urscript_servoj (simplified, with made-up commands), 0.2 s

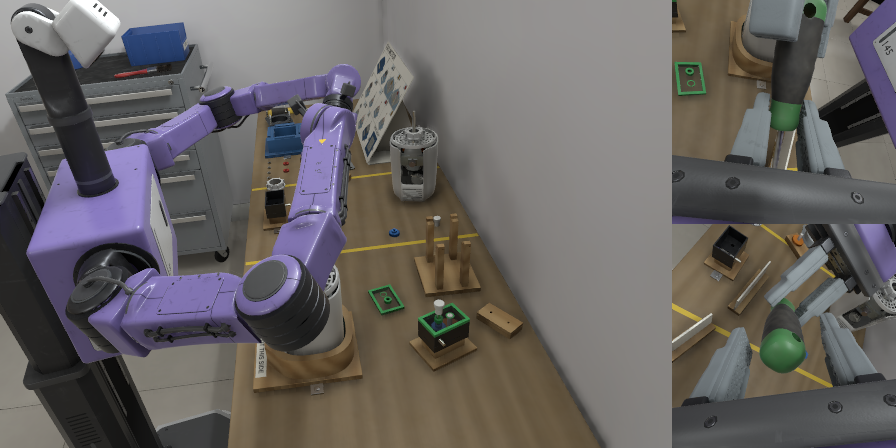R joints 107 40 95 107 104 59 -73, 469 47 298, 13 78 -61, 80 29 53, 62. L joints 96 45 97 82 115 111 -94, 478 101 262, -45 -72 -53, -90 35 27, 26. Torso joints 641. Base. Camera 268 -883 763, 18 82 -55, 96 -27 -9
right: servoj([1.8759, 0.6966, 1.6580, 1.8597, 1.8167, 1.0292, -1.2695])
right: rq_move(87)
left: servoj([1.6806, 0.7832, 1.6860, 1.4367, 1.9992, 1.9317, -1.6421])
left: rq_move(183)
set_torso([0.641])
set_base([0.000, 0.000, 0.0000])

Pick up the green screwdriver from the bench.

right: servoj([1.8611, 0.6570, 1.6401, 1.8504, 1.7932, 0.9871, -1.2355])
left: rq_move(210)
set_base([0.000, 0.000, -0.0001])
